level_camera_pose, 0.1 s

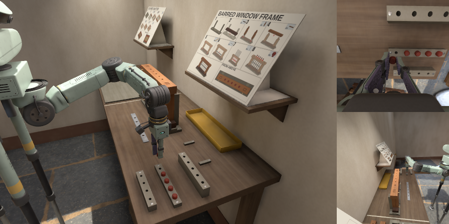R -39 527 637, 0 100 1, 39 1 -92, 17. Base. Camera 622, 0 48 88, 100 0 0
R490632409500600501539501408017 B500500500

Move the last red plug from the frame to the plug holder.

R491638407500600500539500408011
